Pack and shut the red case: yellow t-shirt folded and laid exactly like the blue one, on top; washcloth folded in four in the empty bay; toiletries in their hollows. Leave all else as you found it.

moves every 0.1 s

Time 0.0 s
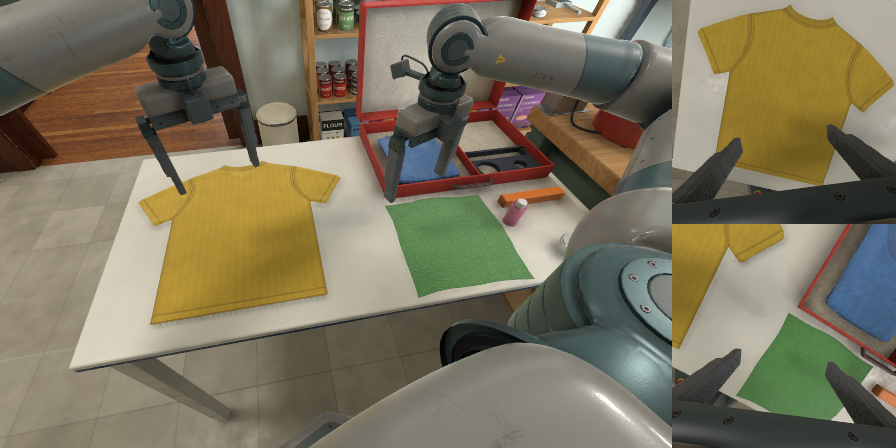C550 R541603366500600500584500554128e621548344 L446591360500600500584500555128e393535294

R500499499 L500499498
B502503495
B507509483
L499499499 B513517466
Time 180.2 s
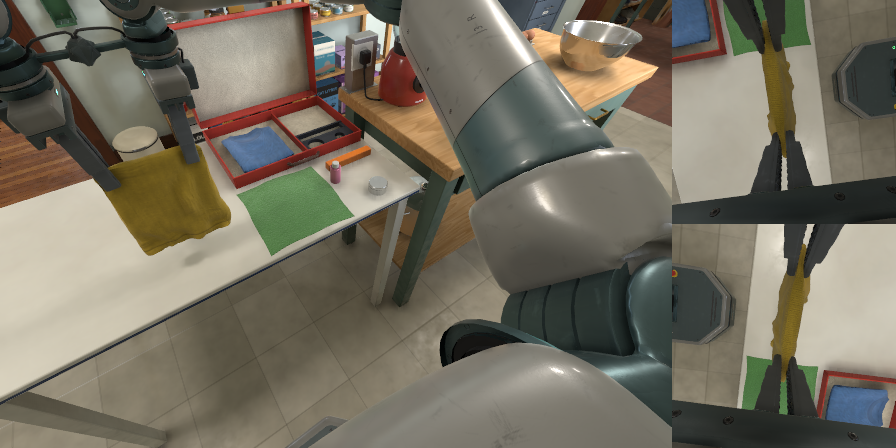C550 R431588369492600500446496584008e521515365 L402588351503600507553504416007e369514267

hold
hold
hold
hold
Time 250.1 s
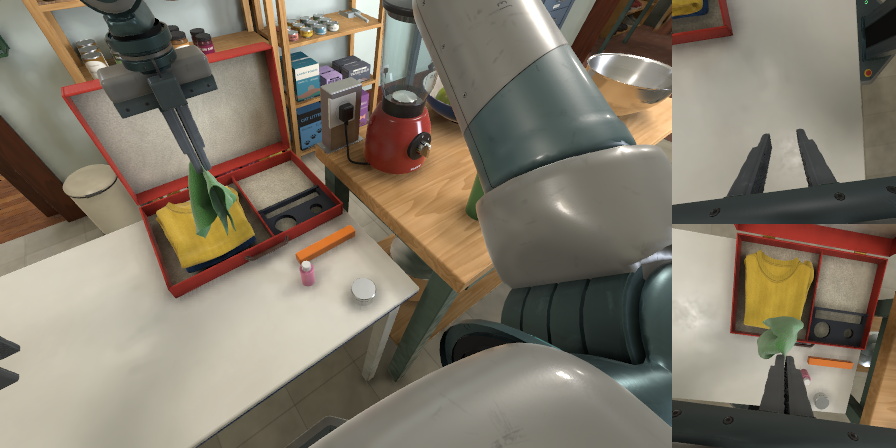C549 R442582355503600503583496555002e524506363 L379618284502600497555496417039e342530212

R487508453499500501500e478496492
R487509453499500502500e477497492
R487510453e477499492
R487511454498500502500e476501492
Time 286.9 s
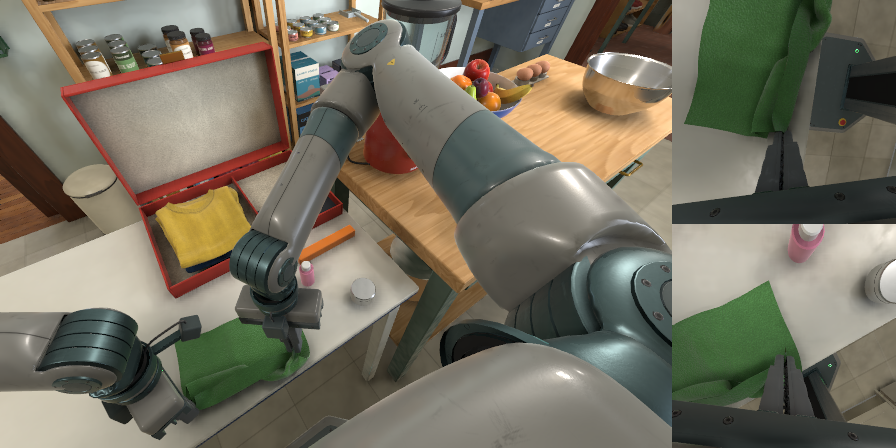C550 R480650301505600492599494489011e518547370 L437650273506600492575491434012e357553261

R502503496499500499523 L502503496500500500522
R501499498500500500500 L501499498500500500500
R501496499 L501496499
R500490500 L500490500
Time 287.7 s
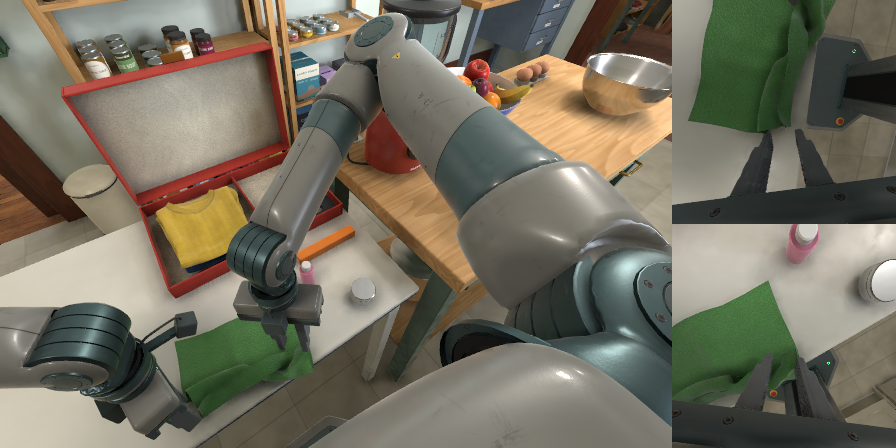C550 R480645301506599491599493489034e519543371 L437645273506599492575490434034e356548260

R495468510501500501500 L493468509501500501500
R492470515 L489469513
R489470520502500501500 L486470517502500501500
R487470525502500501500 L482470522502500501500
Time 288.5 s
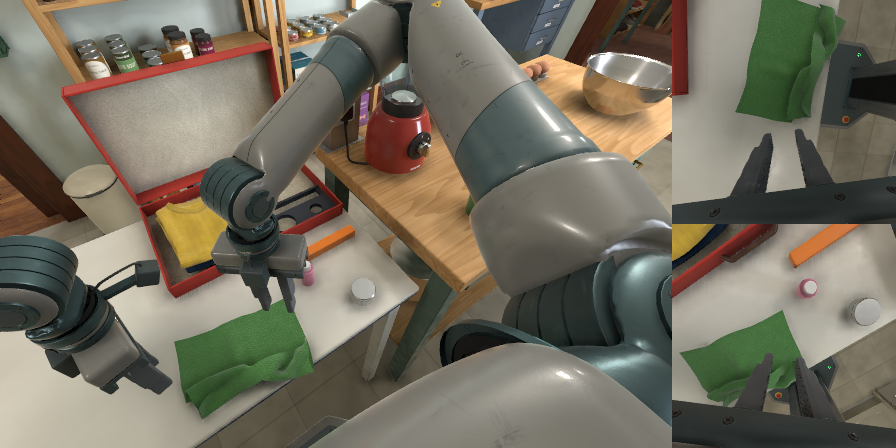C550 R474628313504600494599495489034e528528371 L429628283504600494575493434034e354532253

L499498501
hold
hold
R501501500500492501496e499499499 L499500503501502501500
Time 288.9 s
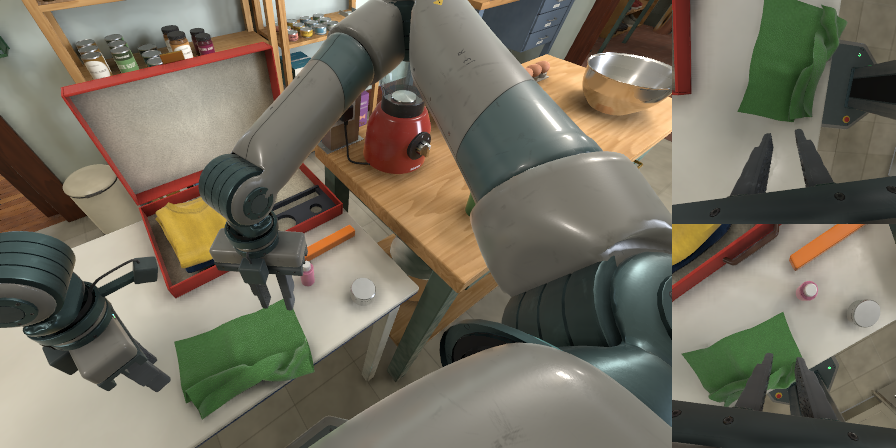C550 R473627313504600494599495489034e528528371 L428627284504600494575493434034e354531253

R501503501500485501500 L498500507501503501500
R501505502500478502500 L497500510501505501500
R500505502500476502500 L497501511501505500500
R500505503500474502500 L497502511501506500500
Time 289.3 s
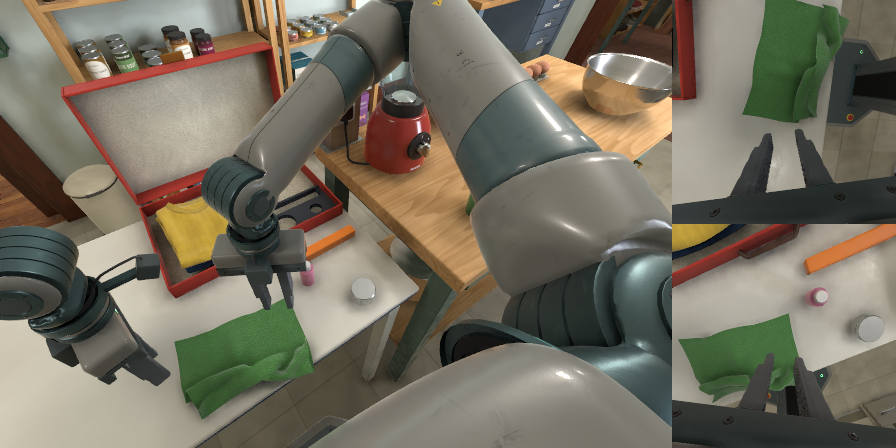C549 R473628314504600495600497505030e528528371 L428628286503600495572494431034e354532254

R500505503500474502500 L497502510501506500500
R500505503500474502500 L497502510501506501500
R500505503500475501500 L497503510501505501500
R500505503500475501500 L498504510501505501500
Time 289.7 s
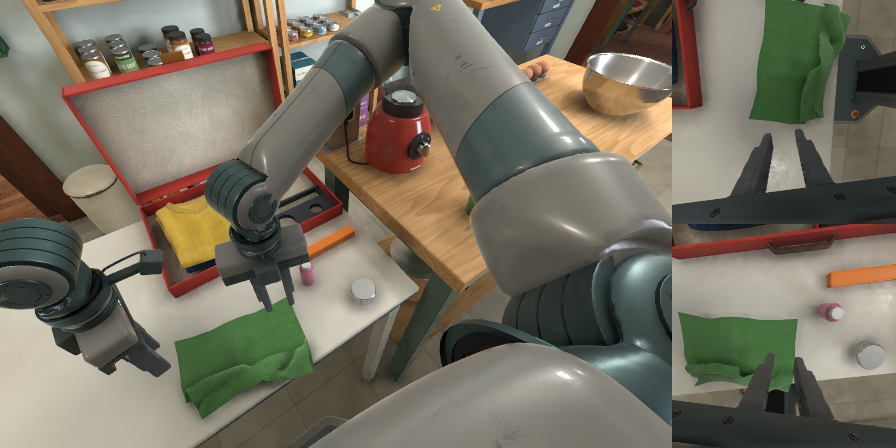C550 R473630315503600495593499536030e528530371 L426629290503600496567495426034e355532255

R500505503500474501500e500501501 L498504509501505500497
R499505503500474502500e498501499 L498505509501506500500
R499505503500474502500 L498505508501506500500
R499505503501474502500 L498506507501506501500
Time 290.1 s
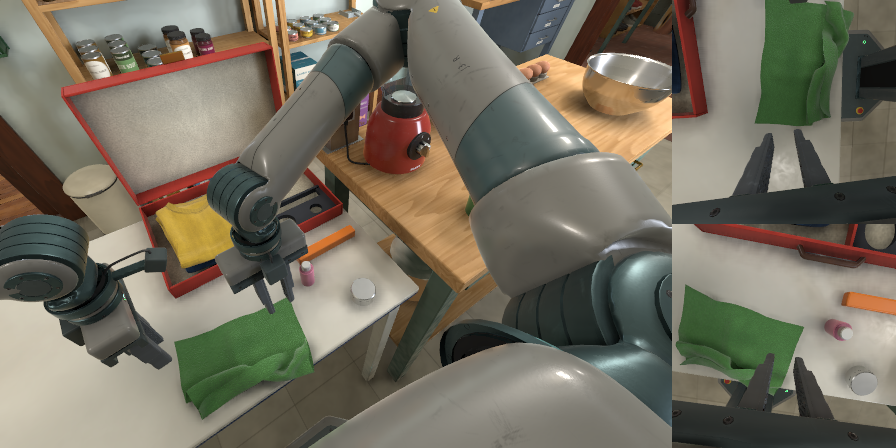C550 R473632316503600496582500558030e528530371 L426630293502600496563496423031e355533256

R500505503501475501500 L498507507501506501500
R500505503500475501500 L499507507501505501500
R500505503500474501500 L499507507501505500500
R500505503500474501500 L499508507501505500500
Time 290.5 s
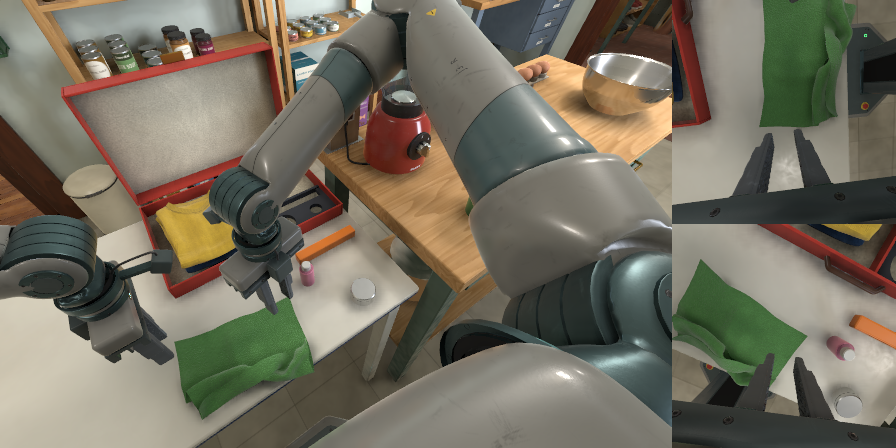C550 R473634318502600497560501580030e528531371 L425633295501600497558497419031e356535257

R500505503500474501500 L499508506502506500500
R500505503500475501500e498500499 L500509506502506501500
R500505503501475501500 L500509506502506501500
R499505503501474501500 L500510505501506501500
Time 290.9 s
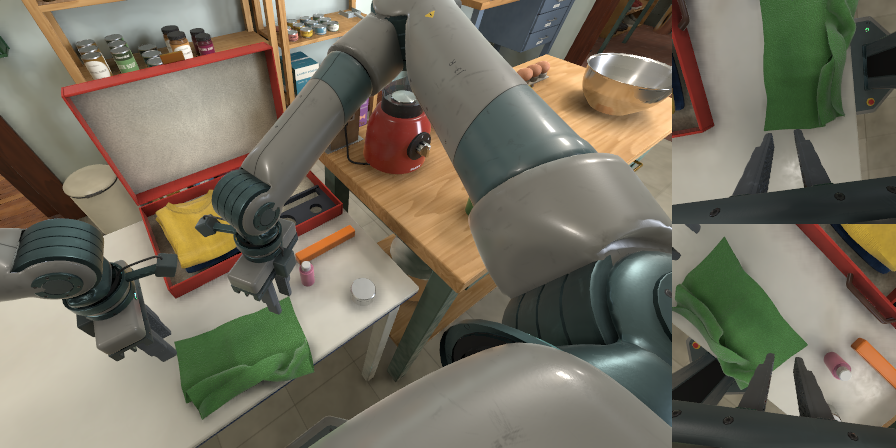C550 R472636319502600498535501594030e527531371 L424636298501600499553498415031e356537258

R499505503501474501500 L500510505501505500500e504504506
R499505503500474501500 L500511504501505500500e503505505
R500505503500474501500 L501511504501505500500
R500505503500475501500 L501511503501506501500
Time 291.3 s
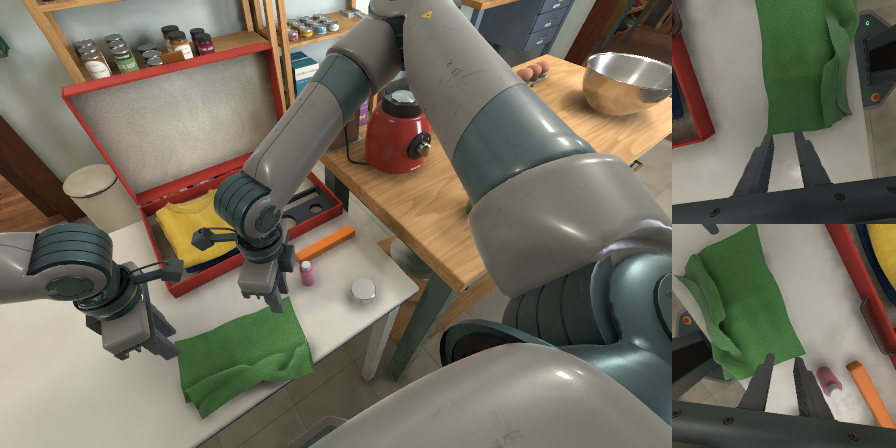C550 R472638320501600499507501600030e527531371 L424639299501600499548499412031e357538260

R500505503501475501500 L501512503501506501500
R500505503501475501500 L501514503
R499505503501474501500 L502518502
R499505503501474501500e497499499 L502522502
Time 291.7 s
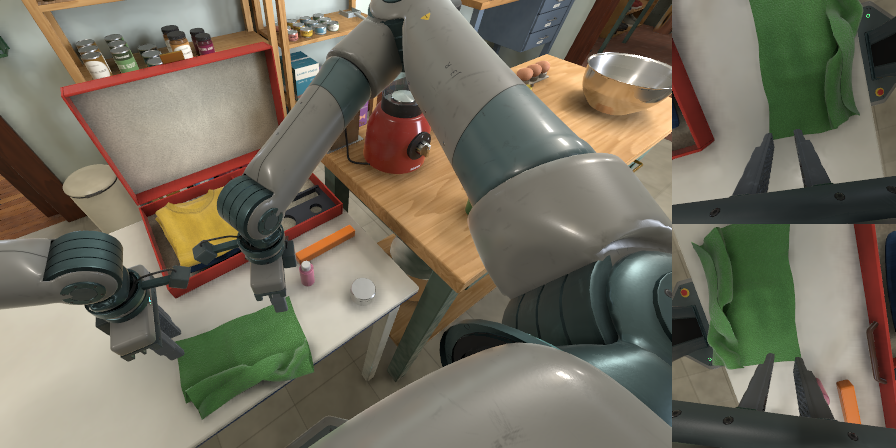C550 R472640321501600500479501598030e527532371 L425644300500600500543500410031e358541262

R499505503501475501500e497498499 L502524502
R500503502501482500500 L501519501
R501501501500490500500
R501500500
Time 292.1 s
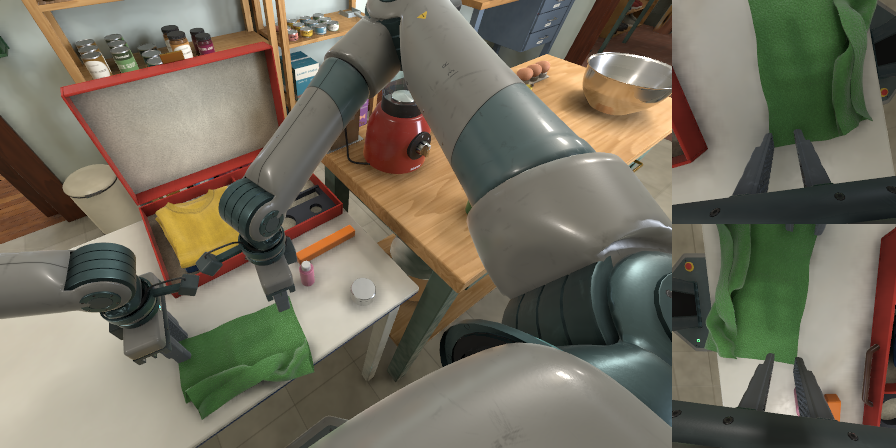C550 R472641322500600500459500591030e526531371 L425650301500600500543500410031e359546263

hold
hold
hold
R500512499 L500500499
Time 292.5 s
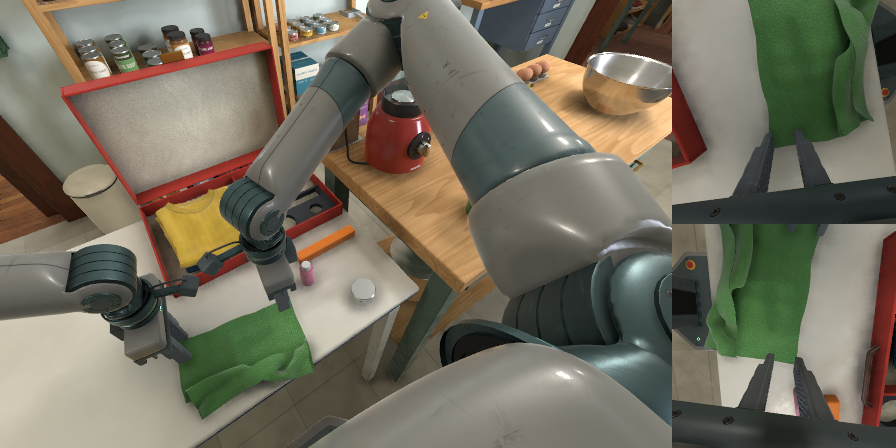C550 R472641322500600500457500590030e526531371 L425651301500600500543500410031e359546263

R500524500 L500501499
R501530500 L501502500
R501528501 L501503500
R501522500 L501503500
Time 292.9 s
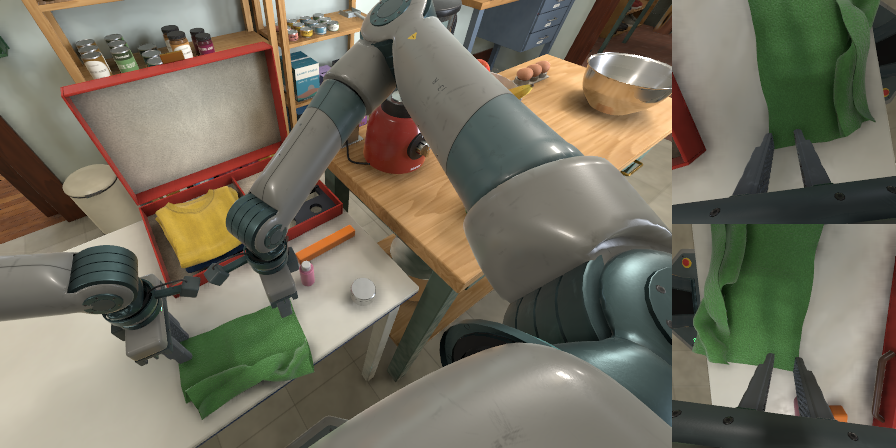C550 R472650323500600500457500590030e525538371 L425652301500600500543500410031e359547263

R501516499 L501504499
R501511499 L500506499
R500507499 L500507499
hold
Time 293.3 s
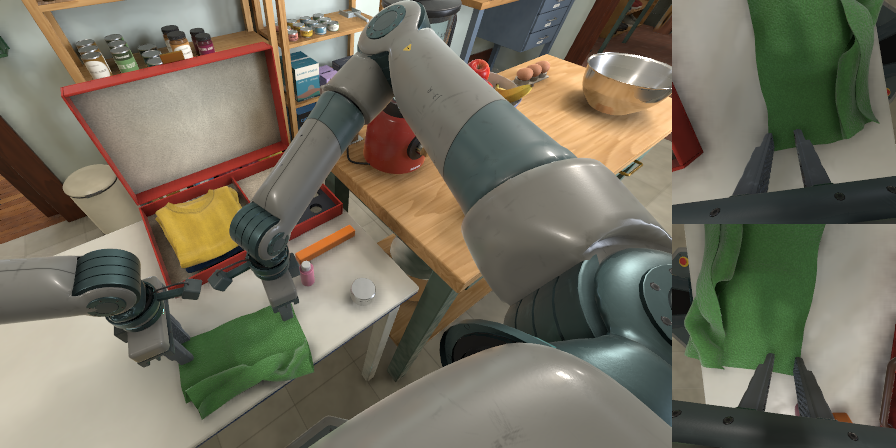C550 R472653323500600500457500590030e524541372 L425653301500600500543500410031e359548264

hold
L501502499500500500497
R501502500500500500493 L501502499500500500492
hold
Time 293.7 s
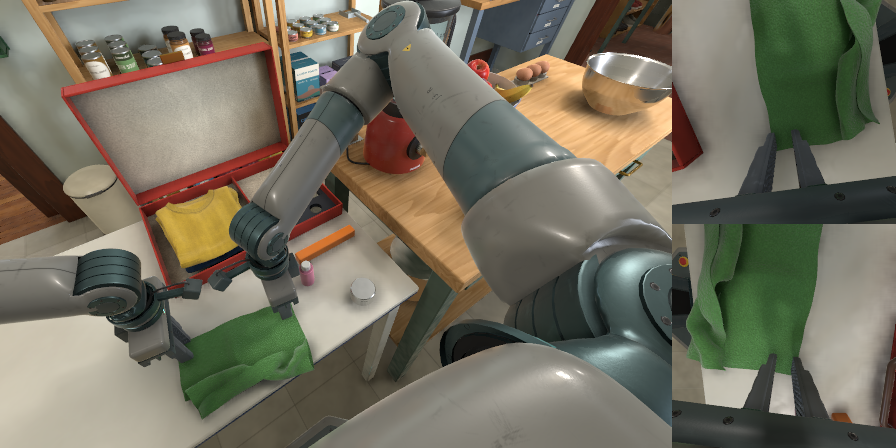C549 R471653323500600500457500590023e524542372 L425653301500600500543500410024e359549264

hold
hold
R501502500500500500494 L500502499500500500493
hold
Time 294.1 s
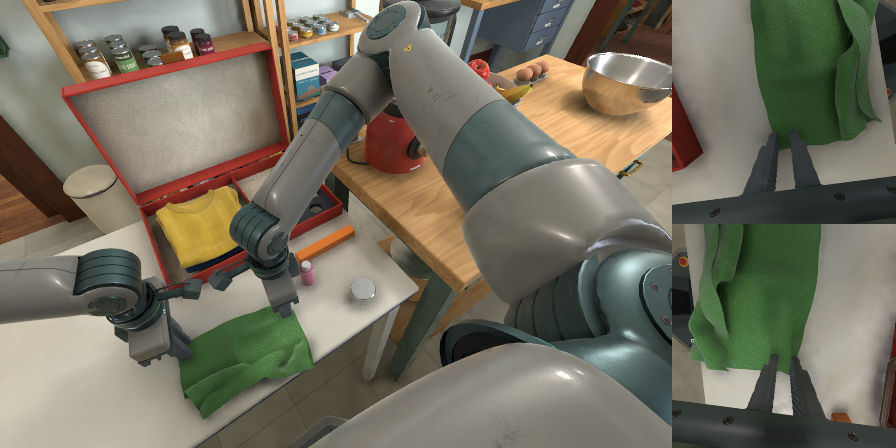C549 R471653323500600500457500590018e524541372 L425653301500600500543500410018e359549264

R501502500500500500492 L500502499500500500493
hold
R501502499500500500496 L500502499500500500496
hold
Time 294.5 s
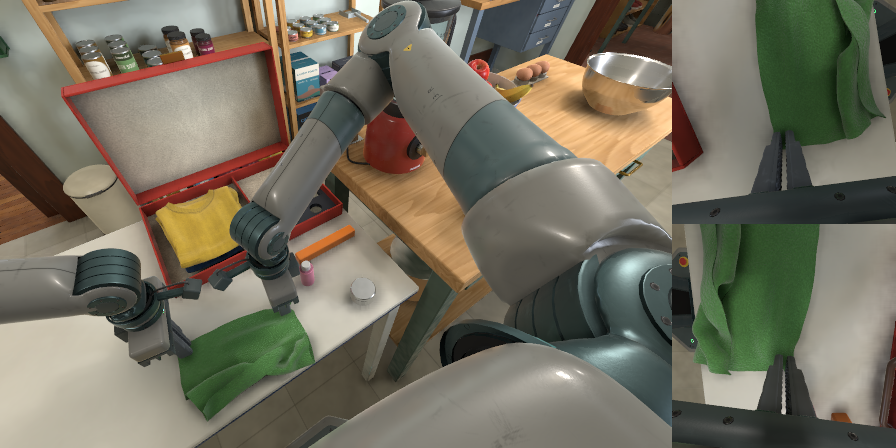C549 R471653323500600500457500590005e524541372 L425653301500600500543500410007e359549264

hold
hold
R501502499500500500495
hold
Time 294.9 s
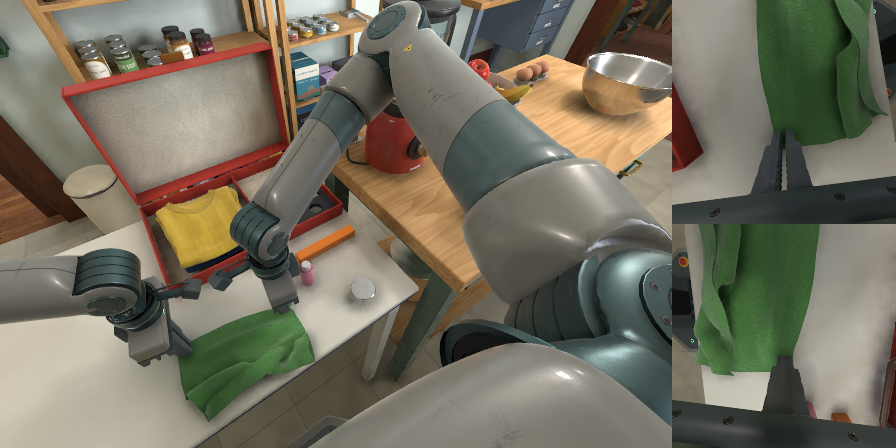C549 R471653323500600500457500590000e524542372 L425653301500600500543500410007e359549264

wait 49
R501500500 L501500499
R501497500 L501497499
R501493500 L501493499500500500495
R501490499 L501490499
R500490499 L500490499
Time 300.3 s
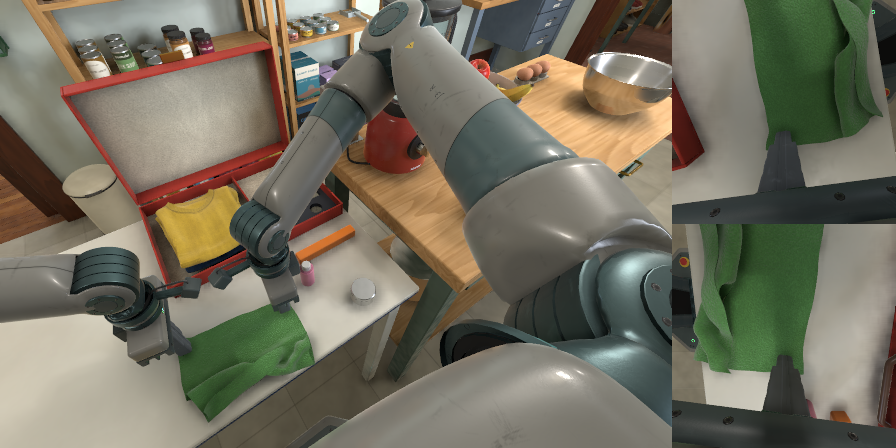C550 R472652323500600500457500590000e525540372 L425652301500600500543500410000e359548263

hold
L500497499
hold
R500499499500500500523 L501499499500500500523
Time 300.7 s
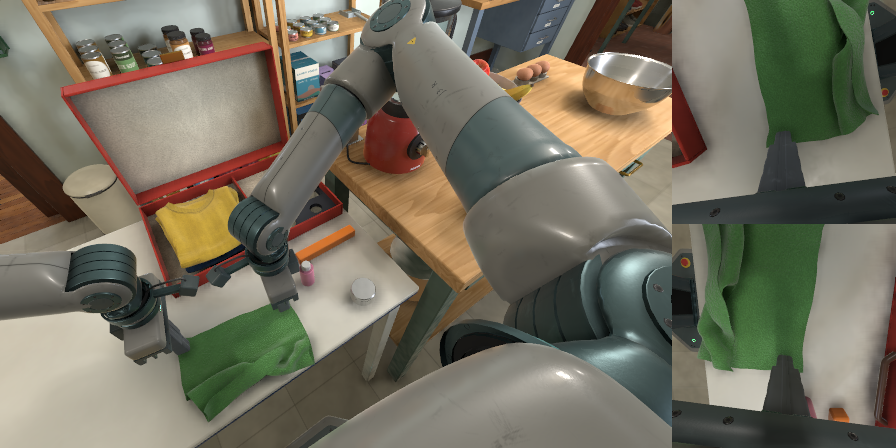C550 R472651323500600500457500590000e525539372 L425651301500600500543500410000e358547263

L503499497
R500500498500500500537 L505499495500500500540
R499500498 L507500494500500500523
R499500498 L507500494
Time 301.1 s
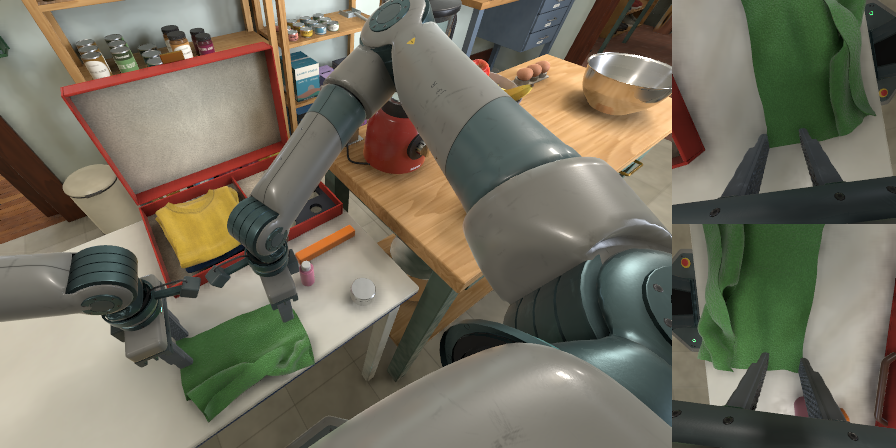C550 R471651322500600500457500590046e525539372 L426651300500600500543500410046e359547263

R499502498 L505503496
R500505498 L503505497
R501508499 L501507498
R501508499 L501507499
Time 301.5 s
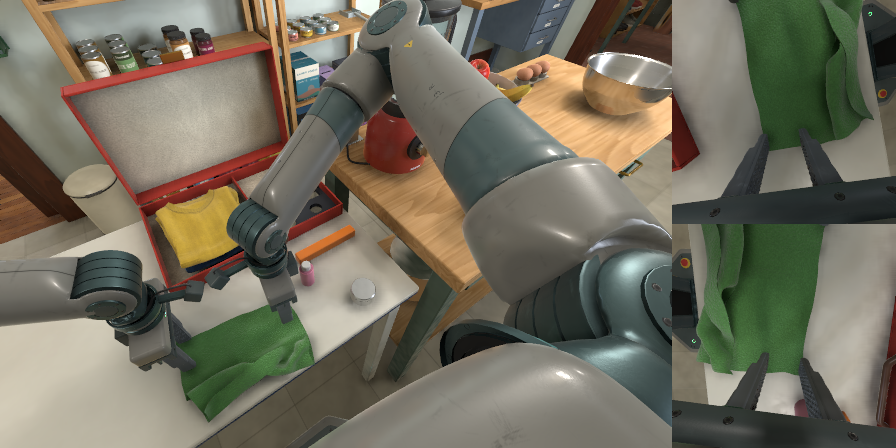C550 R471652322500600500457500590046e524541372 L427652299500600500543500410046e359548264

R501507499 L501506500
R500505499 L501505500
L501504499
hold
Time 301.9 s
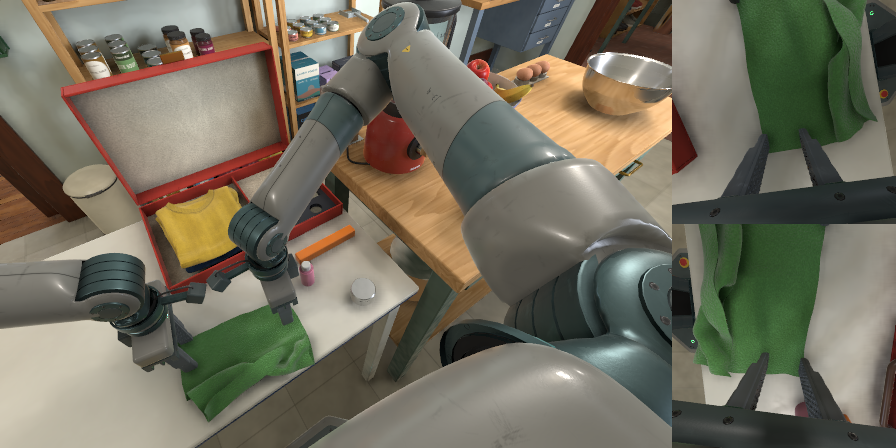C549 R471653322500600500457500590046e524542372 L427653300500600500543500410046e359550264

hold
R501502500500500500494 L500502499500500500494
hold
hold
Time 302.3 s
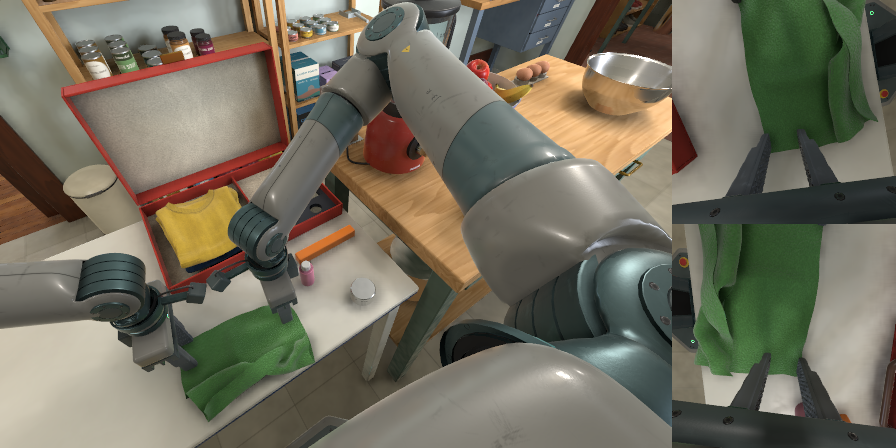C549 R471653322500600500457500590040e524542372 L427653300500600500543500410040e359550264

hold
R501502499500500500495 L500502499500500500495
hold
hold
hold
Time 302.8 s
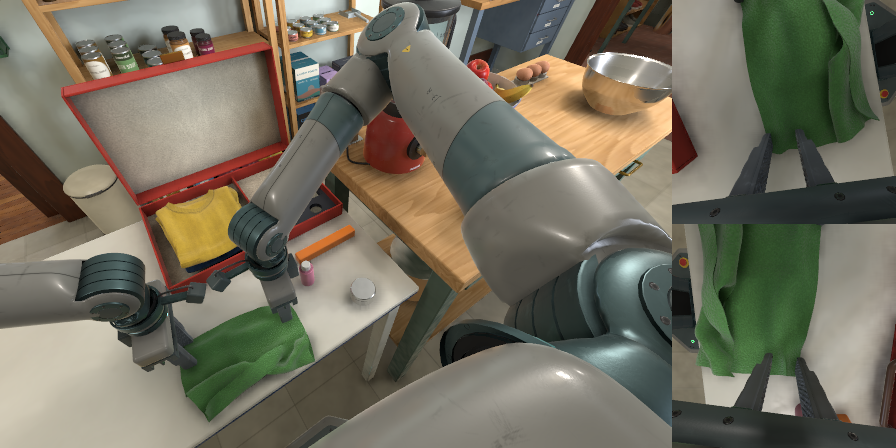C549 R471653322500600500457500590035e524542372 L427653300500600500543500410036e359550264

R501502499500500500495 L500502499500500500494
hold
hold
hold
R500502500500500500495 L501502498500500500495
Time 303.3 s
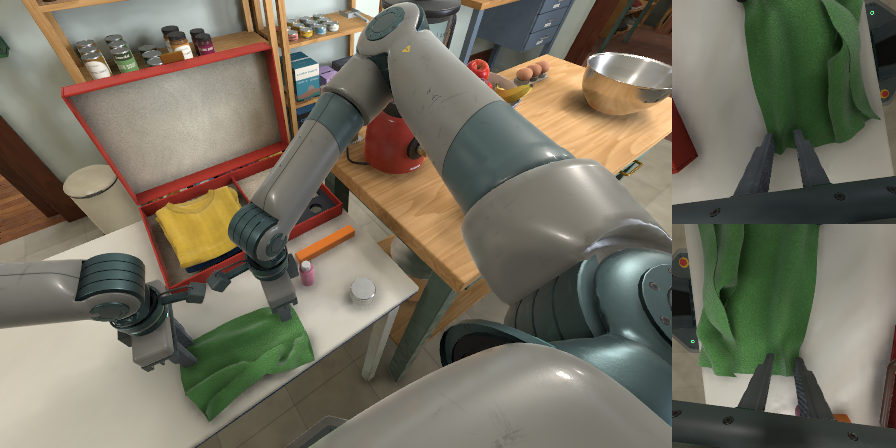C549 R471653322500600500457500590030e524542372 L427653300500600500543500410030e359549264

hold
hold
hold
R501502500500500500495 L500503498500500500495
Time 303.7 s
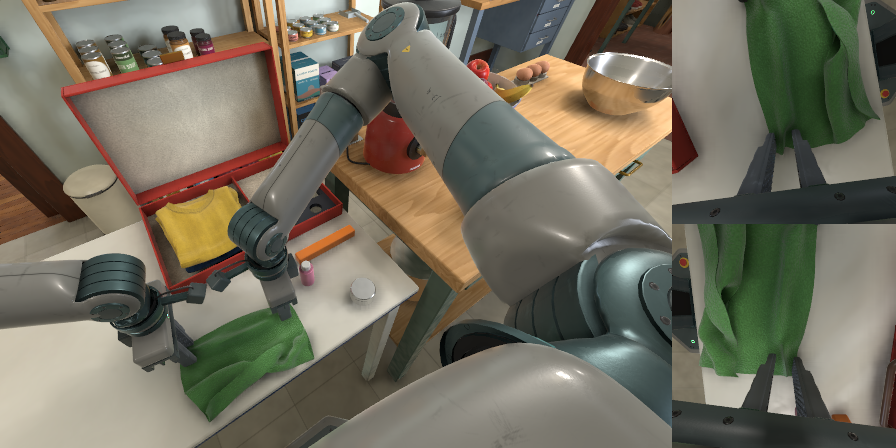C549 R471653322500600500457500590025e524542372 L427653300500600500543501410025e359549264

hold
R501502499
hold
R501502499500500500494 L500502499499500500495
hold
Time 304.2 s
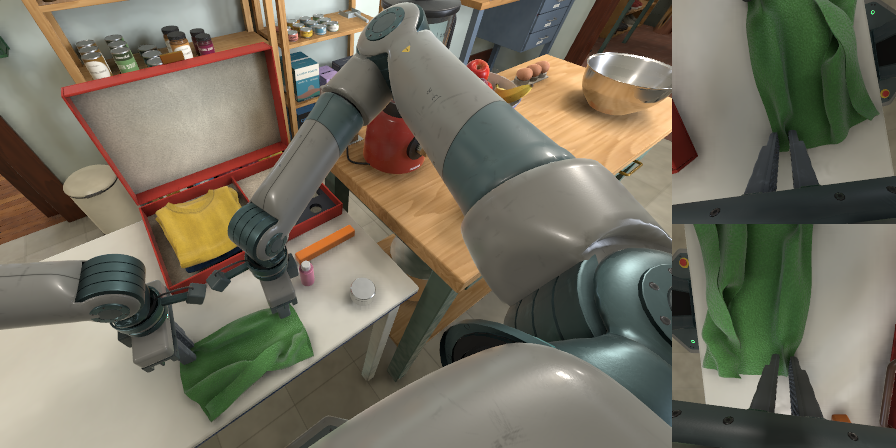C549 R471653322500600500457500590015e524542372 L427653300500600500543500410016e359550264

hold
hold
R501502500500500500495 L500502499500500500495
hold
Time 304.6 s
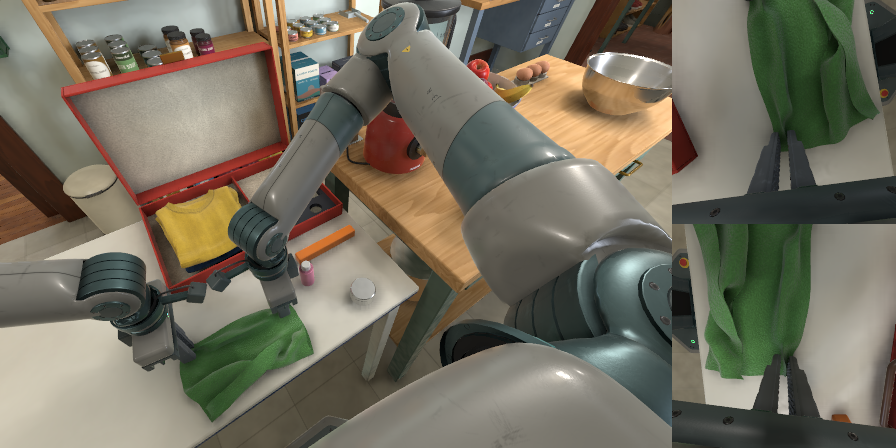C549 R471653322500600500457500590011e524542372 L427653300500600500543500410012e359549265

R501502500500500500497 L501502498500500500496
hold
L501503498
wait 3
L501503498500500499500
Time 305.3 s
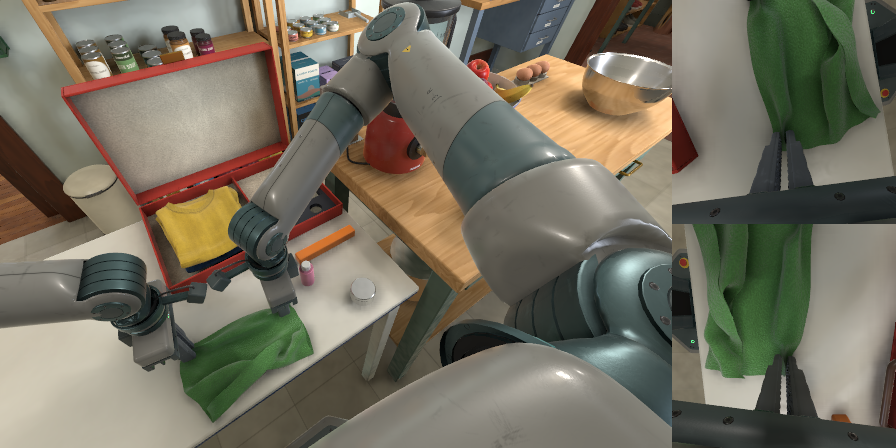C549 R471653322500600500457500590007e524542372 L427653300499600500543500410009e359549265

hold
hold
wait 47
R501502499 L501502498
R501500499 L501500498
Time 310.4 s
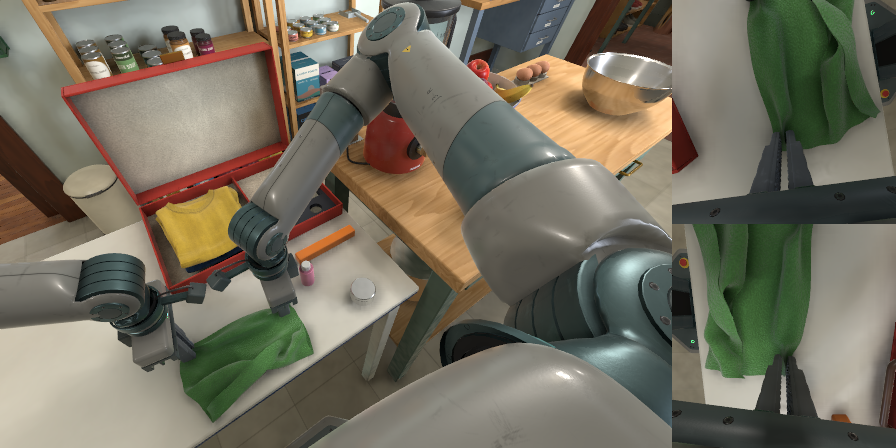C549 R471653322500600500457500590007e524542372 L427653300500600500543500410008e359549264

R501497499 L501497498
R501493499 L501493498
R501490499500500500495 L500490499
R501491499 L500491499
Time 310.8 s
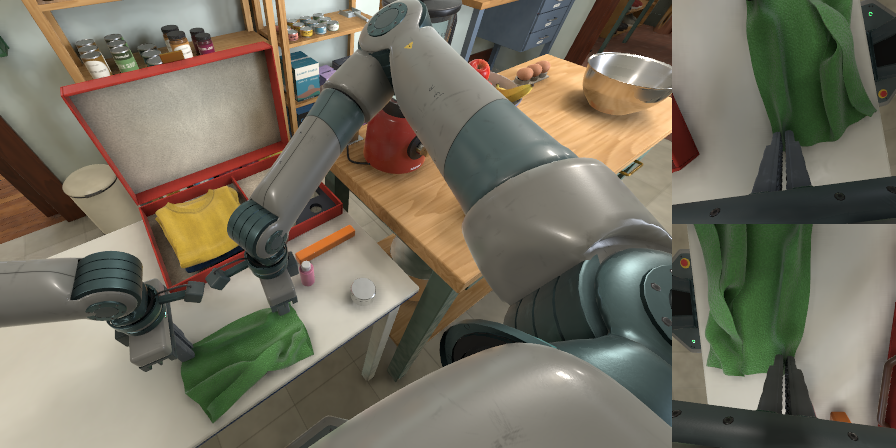C550 R471651322500600500457500590002e524541372 L427651299500600500543500410006e359548264

L500494499500500500495
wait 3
R500499499
hold
hold
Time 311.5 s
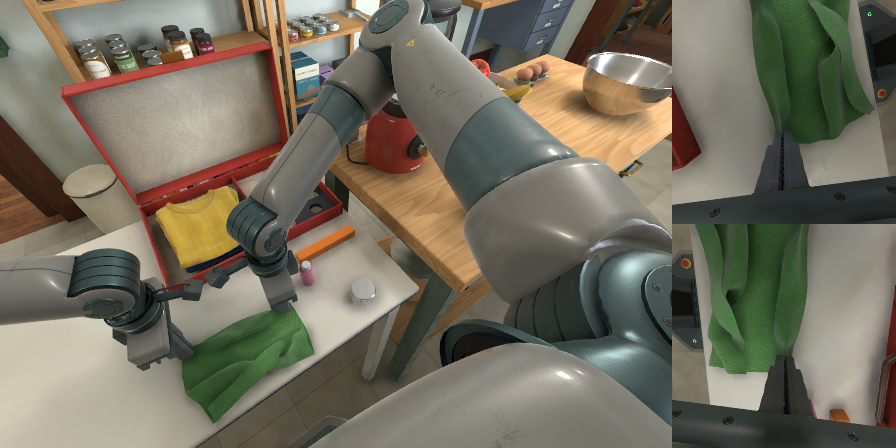C550 R471651322500600500457500590002e525540372 L427651299500600500543500410003e359548263

R500486498500499500500 L501486498500499500500
R500472497500498500500 L501472497
R500460496 L501460495500498500500e497471493
R501457495500497500500 L501457493500498500500e498468492
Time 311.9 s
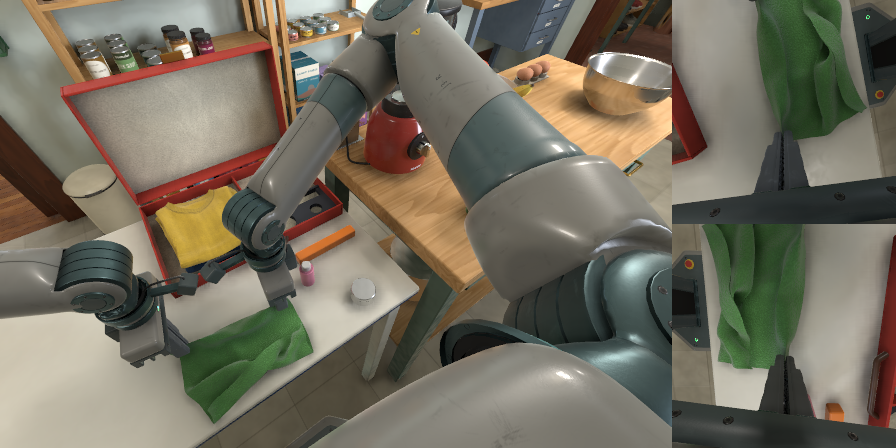C550 R471644321500600500456500590002e526535371 L427644299500600500544500410003e358543262

R501456495e507464495 L501456493500497500500
R502457495500497500500 L502457493
R501458495 L502458492500498500500
R501459494500498500500 L502460491500498500500
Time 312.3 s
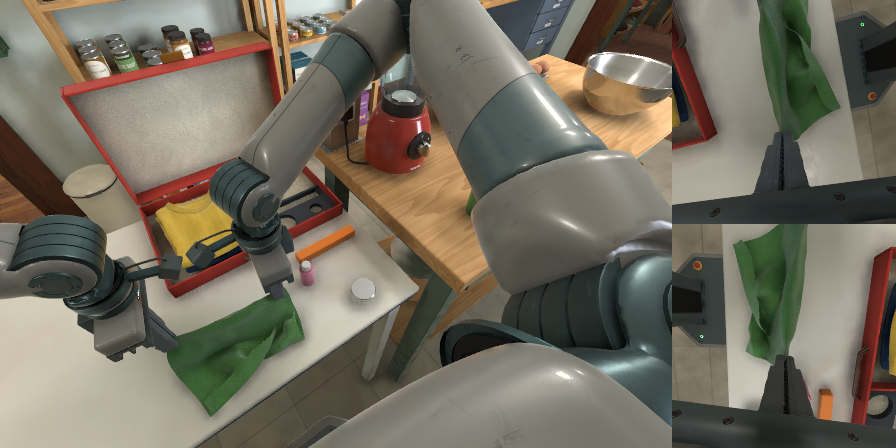C550 R471631320499600500454500589002e528524370 L427631297500600500546500411003e357533259

R501461494500497499500 L502461491500497501500
R501461493500497500500 L502461491500497500500
R501462493500497500500 L503462490499497500500
R502463493500497500500e508473492 L503462490499497500500
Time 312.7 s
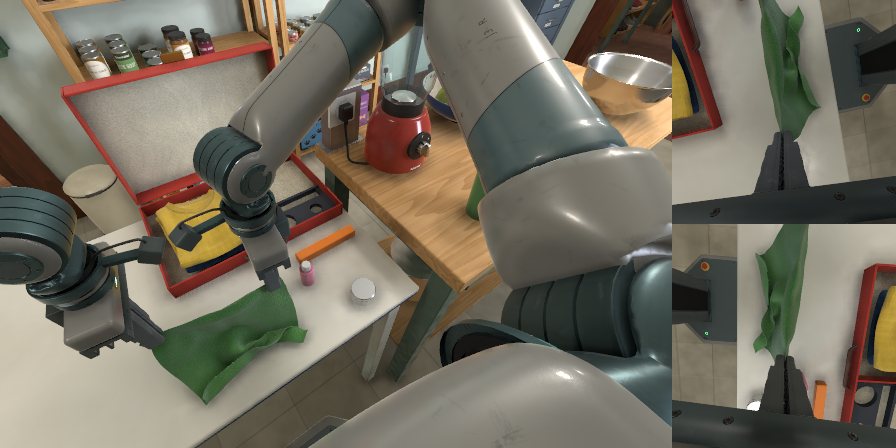C550 R471618319500600500451500587002e531515368 L428618294500600501549500413003e357524255

R502464493500497500500 L504463489499497500500
R502464493500496500500 L504464488500497500500
R501465492 L505465487500497500500
R501465492500497500500 L505466487500496500500e503475487
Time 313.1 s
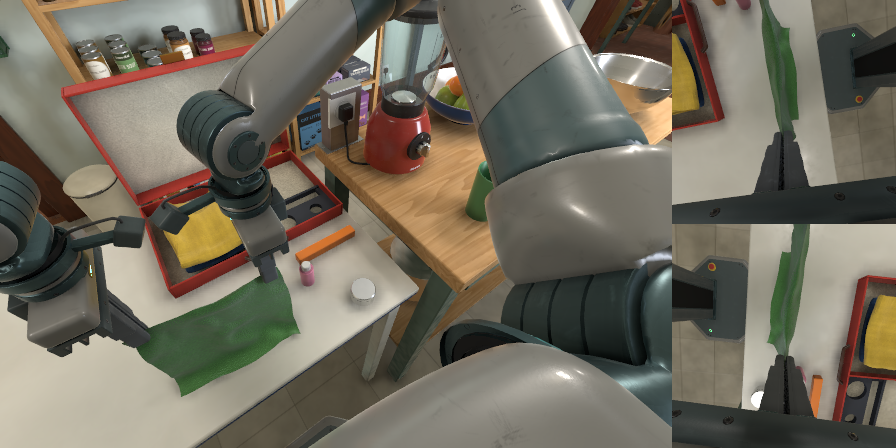C550 R472607317499600500448500585002e533507365 L429607291500600500552500414003e357517251

R502467492500497499500 L505467487
R502469492500497499500 L505469487500497500500
R502478494500497500500 L504477490
R501487496
